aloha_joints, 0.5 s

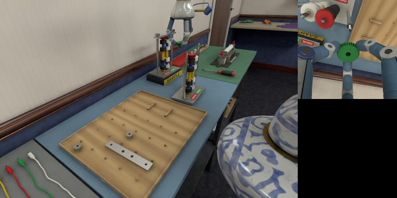R joints 8 23 -25 87 10 72 -110, 487 -208 1053, 0 1 -100, 25 97 1, 31, tips 0 -22 146, 21 12 146, -20 12 146. Torso joints 516. Base. Camera 184 442 1220, 50 -69 -52, -82 -57 -4
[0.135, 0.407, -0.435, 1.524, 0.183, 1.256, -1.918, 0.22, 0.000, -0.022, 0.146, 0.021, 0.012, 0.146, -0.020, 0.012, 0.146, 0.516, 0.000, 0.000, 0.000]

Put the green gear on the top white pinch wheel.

[0.335, 0.491, -0.445, 1.412, 0.211, 1.288, -2.125, 0.11, 0.000, -0.013, 0.143, 0.010, 0.006, 0.142, -0.010, 0.006, 0.142, 0.516, 0.000, 0.000, 0.000]
